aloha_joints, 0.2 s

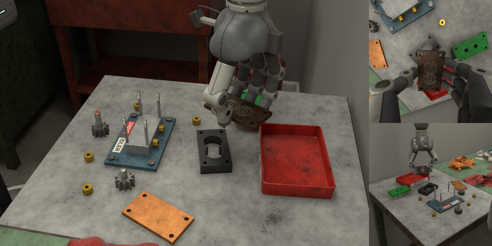R joints 9 45 18 85 -33 62 -69, 683 35 118, -1 0 -100, 41 91 -1, 52, tips 0 -39 175, 30 36 178, 0 36 178, -30 36 178. Torso joints 771. Base. Camera 780 -533 512, -26 75 -60, 95 31 -3
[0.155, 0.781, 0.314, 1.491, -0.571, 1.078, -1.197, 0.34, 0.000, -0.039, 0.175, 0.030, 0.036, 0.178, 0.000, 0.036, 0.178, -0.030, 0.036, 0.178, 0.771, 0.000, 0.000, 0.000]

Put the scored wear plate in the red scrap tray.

[0.150, 0.917, 0.351, 1.289, -0.654, 1.162, -1.485, 0.24, 0.000, -0.008, 0.165, 0.030, 0.019, 0.174, 0.000, 0.019, 0.174, -0.030, 0.019, 0.174, 0.771, 0.000, 0.000, 0.000]
